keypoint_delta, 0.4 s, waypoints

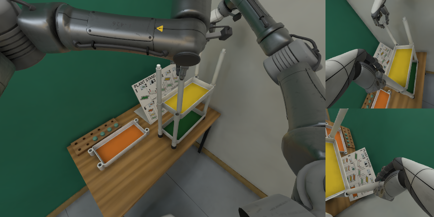R 202 263 744, 6 96 28, -98 0 18, 14, tips 16 35 134, 26 67 135, 7 65 135, -11 47 60. L 66 261 432, 0 100 0, 3 0 -100, 13, tips 16 -35 134, 26 -66 135, 6 -63 135, -11 -46 60. Base. Head -15 45. Camera 774, 0 71 70, 100 0 0

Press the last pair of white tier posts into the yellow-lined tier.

R500504500487499504514499499t498526490i498486495m499488494r500500500 L498504501500500512501500486t497476491i498513495m499512493r500501501 B500500500
